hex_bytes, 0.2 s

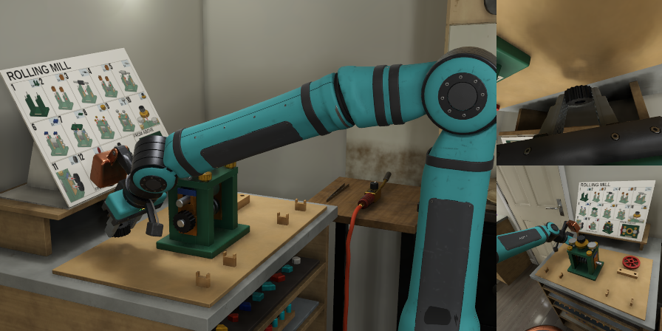R -258 519 1428, -41 73 55, -73 11 -68, 39. Camera 576, 0 27 96, 100 0 0

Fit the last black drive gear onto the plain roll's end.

8557D26E88F2953374BD3
